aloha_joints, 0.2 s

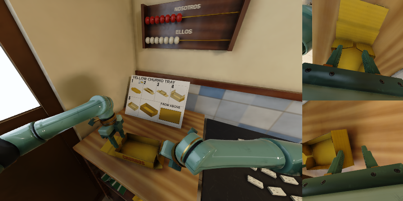R joints 91 30 -87 128 81 -105 -34, 480 -44 830, 47 19 -86, -19 -93 -31, 45. L joints 83 45 -67 99 120 -111 -15, 542 198 817, -3 -21 -98, 98 -19 1, 50. Torso joints 188. Base. Camera 226 8 1244, 86 8 -51, 10 -100 0
[1.447, 0.782, -1.163, 1.729, 2.102, -1.930, -0.257, 0.46, 1.588, 0.523, -1.519, 2.240, 1.411, -1.826, -0.593, 0.41, 0.188, 0.000, 0.000, 0.000]

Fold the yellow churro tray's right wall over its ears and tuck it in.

[1.440, 0.780, -1.168, 1.727, 2.089, -1.928, -0.258, 0.46, 1.556, 0.466, -1.504, 2.191, 1.340, -1.775, -0.600, 0.41, 0.188, 0.000, 0.000, 0.000]
